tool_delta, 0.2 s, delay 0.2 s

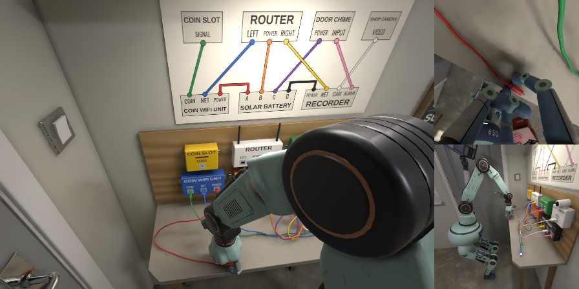R 29 654 299, 5 100 1, 98 -5 22, 29, tips 0 29 102, 16 9 146, -17 10 146. Base. Head -8 34. Camera 1428, 0 56 83, 100 0 0

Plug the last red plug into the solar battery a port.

R500499498500500500501t500500500i500500500m500500500 B500500500
